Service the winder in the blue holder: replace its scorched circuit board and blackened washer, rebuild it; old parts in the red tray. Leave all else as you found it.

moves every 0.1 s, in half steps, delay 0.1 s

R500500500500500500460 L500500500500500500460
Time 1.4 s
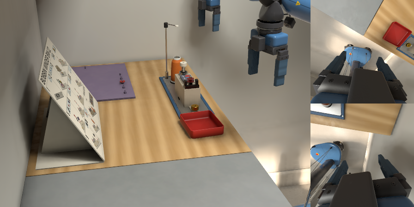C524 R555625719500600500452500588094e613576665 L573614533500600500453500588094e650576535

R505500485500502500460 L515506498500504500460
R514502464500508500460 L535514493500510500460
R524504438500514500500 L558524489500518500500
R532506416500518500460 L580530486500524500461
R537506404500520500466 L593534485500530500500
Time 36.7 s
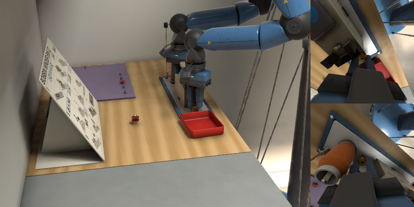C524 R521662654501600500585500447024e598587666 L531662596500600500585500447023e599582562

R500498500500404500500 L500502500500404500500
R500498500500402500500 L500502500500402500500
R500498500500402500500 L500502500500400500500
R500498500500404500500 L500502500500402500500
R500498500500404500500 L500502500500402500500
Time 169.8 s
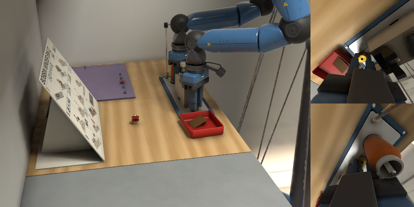C524 R521663654500600500561500579025e599588665 L531663596500600500560500580024e598584558

R500500500500540500500 L500500500500540500500
R500500500500582500500 L500500500500582500500
R500500500500596500500 L500500500500596500500
R500500500500596500500 L500500500500598500500
R500500500500596500500 L500500500500598500500
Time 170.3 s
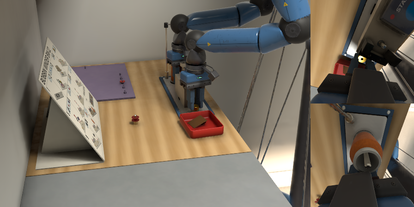C524 R521663654500600500594501533025e599588665 L531663596500600500594500534024e598584558

R500500500500598500500 L500498500500596500500
R500500500500598500500 L500498500500596500500
R500498500500592500510 L500498500500592500510
R500498500500560500509 L500498500500560500509
R500498500500518500500 L500498500500518500500
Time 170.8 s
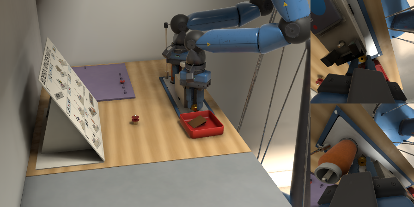C524 R521663654500600500586500449025e599588665 L531663596500600500586500449024e598584558

R500498500500466500500 L500498500500466500500
R500498500500424500500 L502500499500424500500
R500500500499406498500 L502500499500406500500
R500500500499402498500 L500500500500404500500
R500500500500402500500 L500500500500404500500
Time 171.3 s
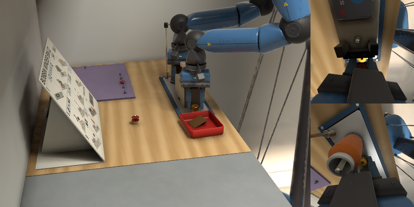C524 R521662654500600500600500499034e598588665 L531662596500600501600500499033e598584558

R500500500500404500500 L500500500500404500500
R502500499500404500500 L500500500500402500500
R500498500500410500466 L500500500500408500467
R501500502500440500500 L500500500500440500500
R501500502500480500500 L500498500500482500500
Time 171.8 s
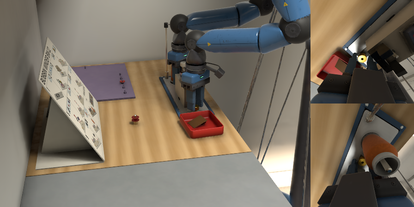C524 R521662654500600500565500576034e598588665 L531663596499600500565500576033e598584558

R500500500500534500500 L500498500500534500500
R500498500500576500500 L500500500500576500500
R500500500500594500500 L500500500500594500500
R500500500500598500500 L500500500500598500500
R500498500500596500500 L500500500500598500500
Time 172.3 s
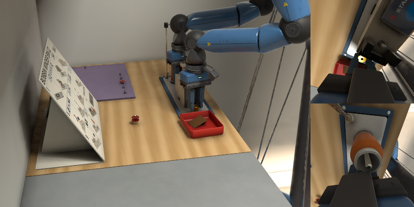C524 R521663654500600500594500534025e598588665 L531662596500600501594500534025e598584558

R500498500500590500500 L500500500500592500500
R500500500500558500500 L500500500500556500500
L500500500500520500500
hold
hold
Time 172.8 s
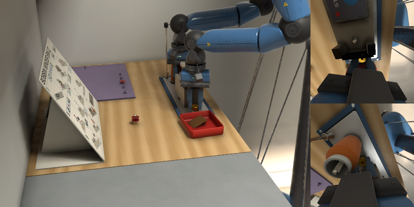C524 R521663654500600500598500483024e598588665 L531662596500600501599500484024e598584558

R500500500500544500500 L500500500500546500500
R500500500500578500500 L500500500500580500500
R500500500500560500500 L500500500500560500500
hold
hold
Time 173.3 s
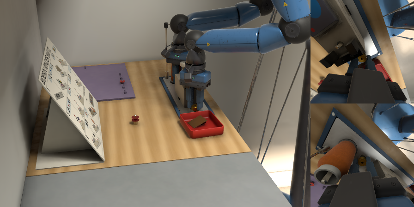C524 R521663654500600500585500448025e598588665 L530662596500600501585500448025e598584558

hold
R500500500500502500510 L500500500500502500510
R500500500500502500508 L500500500500502500508
hold
hold
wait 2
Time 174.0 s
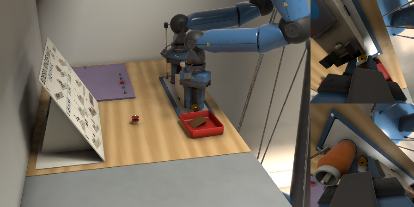C524 R521663654500600500585500447033e598588665 L530663596500600501585500447033e598584558

R500498500
hold
hold
hold
R500482500500498500500 L502480499
R502464499500494500500 L500458500
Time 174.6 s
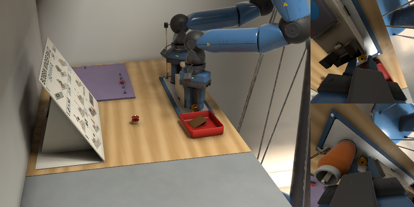C524 R521662654500600500585500447033e598588665 L531662596501600501585500447033e598584558

R504458500500494500500 L497450499
R511460503500494500500 L494450497498498501497
R528468504500492500500 L479448487498492501500
R551476507502490499500 L462450478497484499500
R573480511502488499500 L444460475497476499500
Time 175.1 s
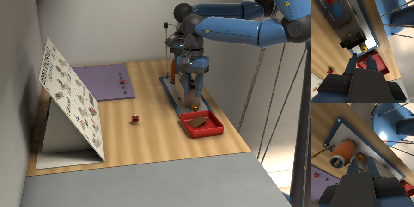C524 R525652654500600500588500453033e603589665 L527648593500600500587500451030e600583559

R590482515500488500500 L428472475497470499500
R596486525500486500500 L418480474497466499500
R597490536499486498500 L415486473497466499500
R592496546499486498500 L416492475498466501500
R586502556500486500500 L417498477498466501500
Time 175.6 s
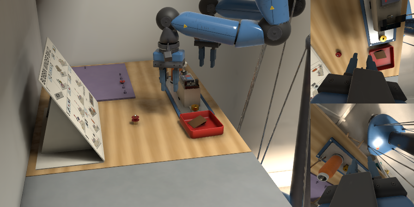C524 R550648662500600500593500464033e627591669 L506642586501600499598499478030e586589571

R583504563502486499500 L417506477500466500500
R582504566502486499500 L418514478501466502500
R578504563502486499500 L426516481502468503500
R573502557502488499500 L439518482501472502500
R558502545502490499500 L459526489501482502500
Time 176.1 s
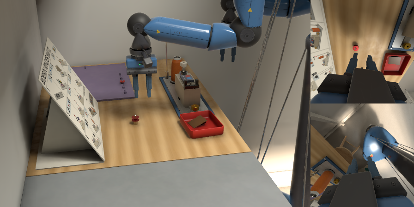C524 R572648678500600499597500477033e649587663 L485645581501600500599499510030e566591575

R541502531502492499500 L478530494501492502500
R522502517 L492518498
L497504499498498501500
R501500502
L501500502
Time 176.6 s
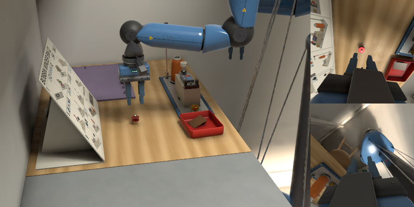C524 R580649684500600500598500482033e654584656 L480650579500600500599500517030e560591576

L501504502500500500494
L498520501
L496536500
L497540499
L497538499
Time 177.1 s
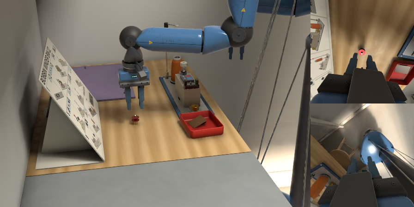C524 R580649684500600500598500481033e654584656 L480655579500600500599500517030e559591576

L497532499
L500526500
L500514500
L500504500
hold
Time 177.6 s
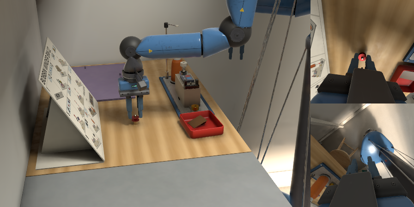C524 R580649684500600500598500481033e654584656 L479662579500600500599500517024e558591576

L502500499500500500476
hold
hold
hold
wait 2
L501478502
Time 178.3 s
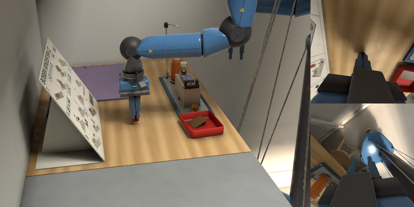C524 R580649684500600500598500481033e654584656 L480662579500600500599500517006e558591576

L504454502
L516444512
L532444523
L548442535
L557438543
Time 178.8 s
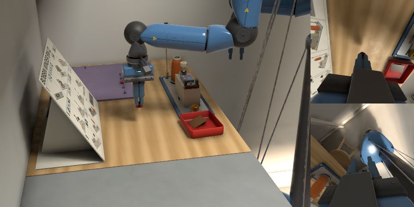C524 R580649684500600500598500481033e654584656 L484649583500600500599500517006e563591576

L564440546
L569446548
L574456552
L575464553
L579476556
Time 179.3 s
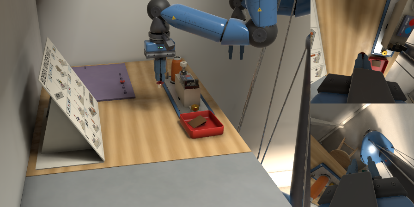C524 R580649684500600500598500481033e654584656 L503635596499600500599501517006e577590572

L583488556
L581500552
L574508547
L559510537
L540508525
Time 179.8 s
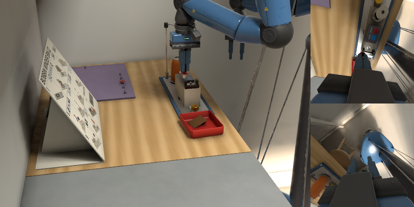C524 R580649684500600500598500481033e654584656 L524633610500600499599501517006e585588561

L521506513
hold
hold
L501500502
hold
L500502500
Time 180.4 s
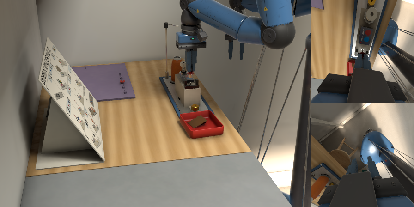C524 R580649684500600500598500481033e654584656 L528634612500600500599500517006e585587558

L500512500
L500522500
L500520500
L500514500
L500510500
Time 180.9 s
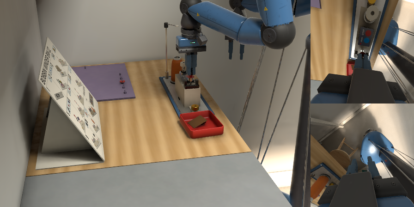C524 R580649684500600500598500481033e654584656 L528638612500600500599500517006e585587558

L500510500
hold
hold
hold
L500504500
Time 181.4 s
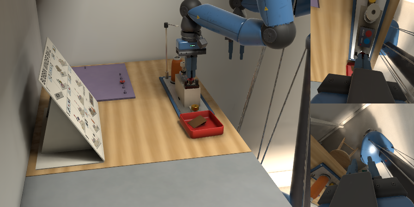C524 R580649684500600500598500481033e654584656 L528640612500600500599500517006e586587557

L500508500
L500508500
L500508500
L500510500
L500512500
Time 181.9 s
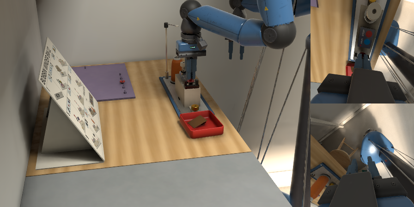C524 R580649684500600500598500481033e654584656 L528642612500600500599500517006e586587557

L500516500
L500520500
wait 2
L500514500
L500508500
L500504500
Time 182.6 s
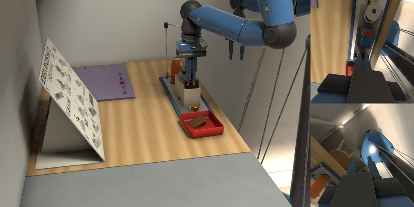C524 R580649684500600500598500481033e654584656 L528642613500600500599500517006e586587557

L500500500
L500496500
L500492500
L500492500
hold
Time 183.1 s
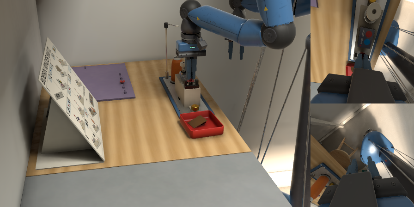C524 R580649684500600500598500481033e654584656 L528641613500600500599500517006e586587557

L500496500
hold
L500496500500502500528
hold
hold
hold
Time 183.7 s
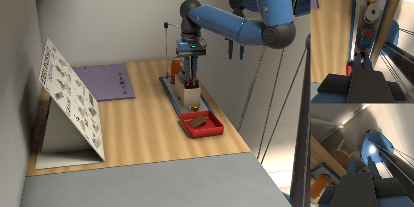C524 R580649684500600500598500481033e654584656 L528641613500600500599500516019e586587557

hold
hold
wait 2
L501480502
L499462505500500500503
L497460523
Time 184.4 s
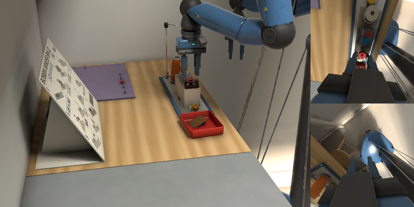C524 R580649684500600500598500481033e654584656 L528638613500600500599500516034e585587558

L494468541
L490482559
L487494573
L486500580
L487500577
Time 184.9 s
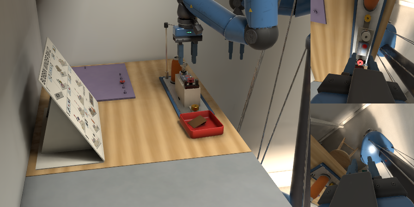C524 R580649684500600500598500481033e654584656 L525632627500600500599500516037e575590565

L491500561
L495498542
L497498523
hold
L500500500
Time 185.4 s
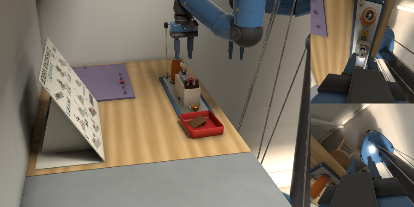C524 R580649684500600500598500481033e654584656 L523632640500600500599500516037e567591575

hold
L500502500
L500516500
L500530500
L502534499
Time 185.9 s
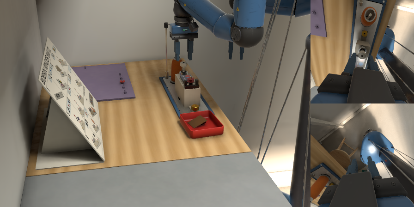C524 R580649684500600500598500481033e654584656 L523635640500600500599500516037e567591575

L502528499
L500516500
hold
hold
L500498500500500500463
hold
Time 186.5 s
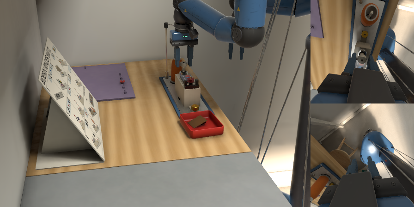C524 R580649684500600500598500481033e654584656 L523640640500600500599500516037e568591574

hold
hold
hold
hold
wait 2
L500500500500454500500
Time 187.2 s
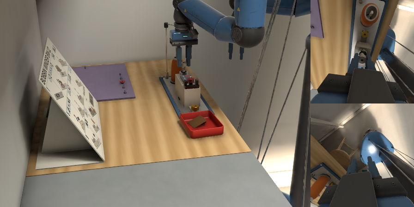C524 R580649684500600500598500481033e654584656 L523640640500600500599500516024e568591574

L500500500500410500500
L500500500500396500500
L500500500500394500500
L500500500500394500500
L500500500500394500500
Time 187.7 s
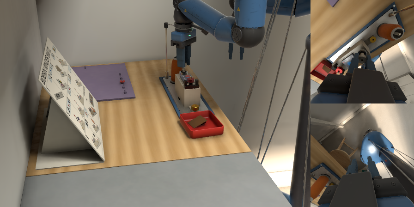C524 R580649684500600500598500481033e654584656 L523640640500600500554500584024e568591574

L500500500500394500500
L500500500500394500500
L500500500500394500500
L500500500500394500500
L500500500500394500500
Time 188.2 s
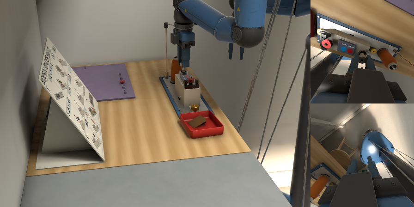C524 R580649684500600500598500481033e654584656 L523639640500600500457500590024e568591574

L500500500500400500510
L500500500500434500500
L500500500500480500500
L500500500500538500500
L500500500500584500500
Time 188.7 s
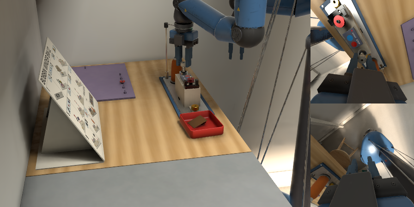C524 R580649684500600500598500481033e654584656 L523639640500600500417500555034e568591574

L502500499500604500500
L502500499500608500500
L500498500500608500500
L500498500500608500500
L500500500500606500500
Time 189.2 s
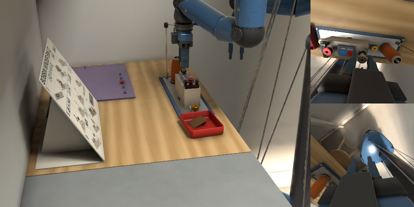C524 R580649684500600500598500481033e654584656 L523639640500600500500500600034e568591574

L500500500500606500500
L500500500500608500500
L500500500500608500500
L500500500500608500500
L500500500500608500500
